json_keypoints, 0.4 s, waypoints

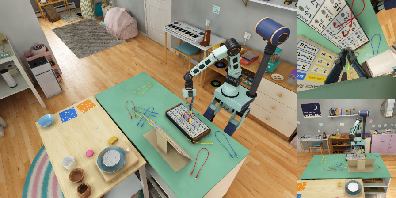R 451 -63 197, 19 35 -92, -87 49 1, 8. Base. Camera 1300 633 1342, -40 -61 -68, -80 59 -6
{"arm": {"points": [429.0, -105.6, 306.7, 463.5, -70.0, 196.5, 439.4, -56.4, 196.8]}, "base": [0.0, 0.0, 0.000]}

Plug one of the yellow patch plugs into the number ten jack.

{"arm": {"points": [454.9, -202.3, 250.2, 497.8, -138.5, 157.5, 480.0, -129.4, 157.7]}, "base": [0.0, -0.1, 0.000]}
